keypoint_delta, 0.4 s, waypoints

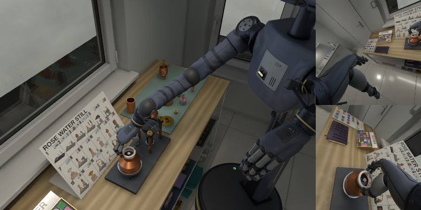R -114 913 724, 0 100 0, -85 0 -53, 53, tips 15 12 125, 24 81 126, 7 80 125, -10 43 56, -22 42 51. L 280 557 410, 0 100 0, 94 0 33, 96, tips 15 12 123, 21 -106 124, 4 -106 125, -13 -107 122, -28 -104 102. Base. Camera 1077, 1 66 75, 100 -2 0

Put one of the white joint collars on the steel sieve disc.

R500510500487501493511500510t501516499i499493499m500493499r500499500l501500500 L500501500 B500500501
